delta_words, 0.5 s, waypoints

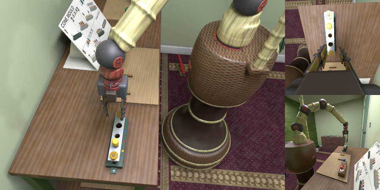R -71 670 468, -1 100 1, -100 -1 6, 40. Base. Camera 835, 4 77 64, 100 -5 0

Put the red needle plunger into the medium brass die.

R left 8 down 7 away 205 tipaway 0 B500500500
